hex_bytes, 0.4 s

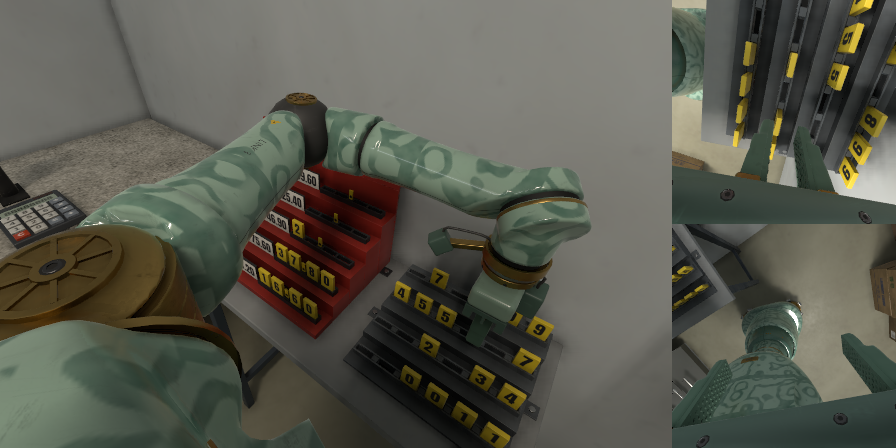R 285 124 -79, 0 100 0, 56 0 -83, 110. L 203 403 271, -1 100 1, 63 0 78, 22. Base. Head 56 38. Camera 551, 0 62 78, 100 0 0

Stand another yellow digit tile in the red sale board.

8008008008008008000006BF7E5B3D800800800CD2800800800800800
